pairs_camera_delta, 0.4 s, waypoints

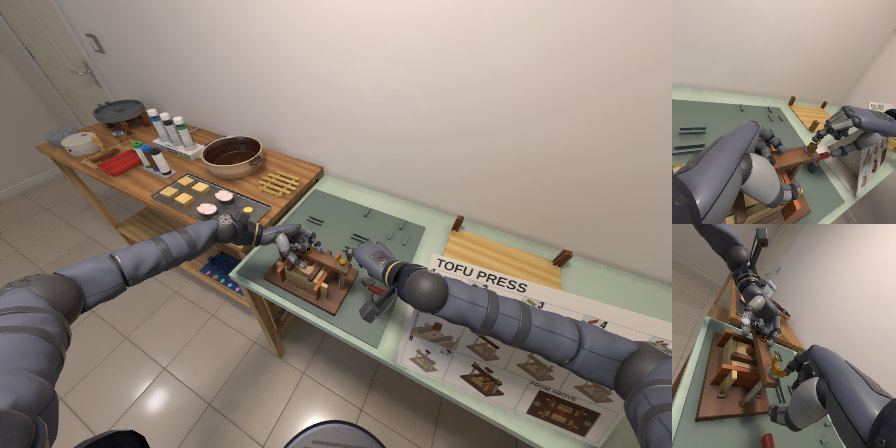R 51 114 634, -20 41 89, -50 -83 27, 29, tips 15 18 124, 14 81 126, 6 43 74, -10 41 66, -21 39 59. L -66 83 665, 70 72 4, -59 60 -54, 30, tips 15 -16 125, 15 -77 125, 7 -44 74, -10 -40 66, -26 -38 60. Base. Camera 1516, 0 -69 -72

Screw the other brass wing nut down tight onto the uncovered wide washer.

R: position x=-21 y=+13 z=-9 rotation rx=+0.0 ry=+0.7 rz=+0.7 grip=-5 thumb thumb_x=+0 thumb_y=+0 thumb_z=+0 index index_x=+1 index_y=-10 index_z=-1 middle middle_x=+0 middle_y=+0 middle_z=+0 ring ring_x=+0 ring_y=+0 ring_z=+0 little little_x=+1 little_y=+0 little_z=-1 | L: position x=+1 y=+10 z=+5 rotation rx=-2.2 ry=+0.7 rz=+0.0 grip=-1 thumb thumb_x=+0 thumb_y=+0 thumb_z=+0 index index_x=+0 index_y=+0 index_z=+0 middle middle_x=+0 middle_y=+0 middle_z=+0 ring ring_x=+1 ring_y=+0 ring_z=+2 little little_x=+0 little_y=-1 little_z=+1 | base forward=+0 left=+0 turn_left=+0.0
